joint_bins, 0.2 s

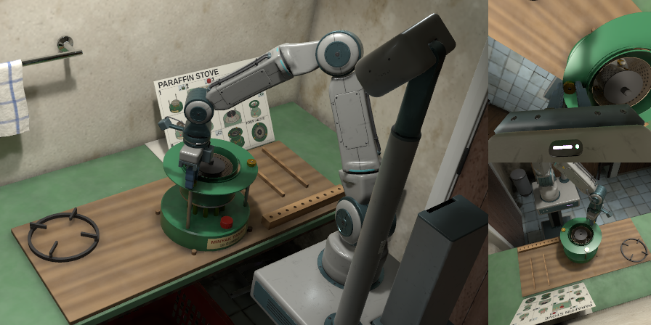R joints 11 27 50 113 -25 51 12, 450 225 243, 0 2 -100, 64 -77 -1, 23. Torso joints 575. Base. Camera -630 977 1253, 62 -53 -58, -58 -81 12

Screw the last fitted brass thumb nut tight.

110 121 105 127 142 126 201 47 128 128 128 128
